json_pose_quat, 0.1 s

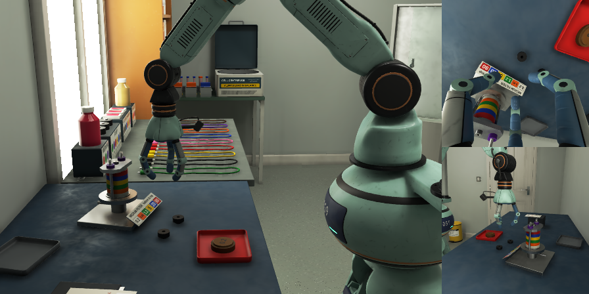R 496 -131 134, 0 0 -100, 22 98 0, 54, tips 0 -37 146, 30 17 146, -29 17 146. Base. Camera 416 1029 516, -5 -96 -26, -100 5 0
{"arm": {"position": [0.496, -0.131, 0.134], "rotation": [0.001, 0.110, 0.994, -0.001], "gripper": 0.054, "thumb": [0.000, -0.037, 0.146], "index": [0.030, 0.017, 0.146], "middle": [-0.029, 0.017, 0.146]}, "base": [0.000, 0.000, 0.000]}

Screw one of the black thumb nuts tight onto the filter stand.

{"arm": {"position": [0.477, -0.125, 0.089], "rotation": [0.000, 0.034, 0.999, -0.001], "gripper": 0.045, "thumb": [0.000, -0.031, 0.145], "index": [0.024, 0.014, 0.145], "middle": [-0.023, 0.014, 0.145]}}
